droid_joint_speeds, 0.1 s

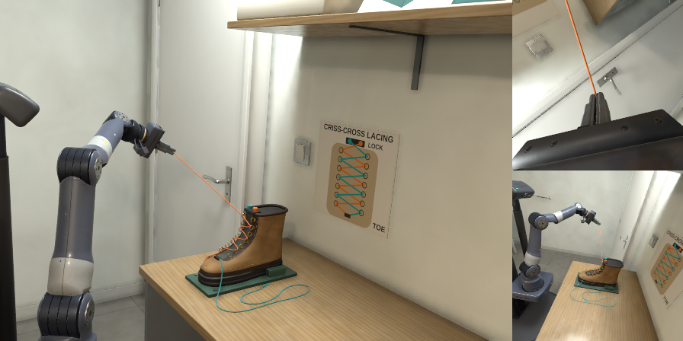R joints -56 22 51 -50 64 161, 509 381 331, 90 9 -43, -44 25 -86, 1. Torso joints 305. Base. Camera -205 -1167 642, 56 80 -21, 83 -56 6

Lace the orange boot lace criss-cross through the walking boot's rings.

[-0.11, 0.20, -0.34, -0.05, 0.22, -0.09, 1.00, 0.000, 0.000, 0.000, 0.00]
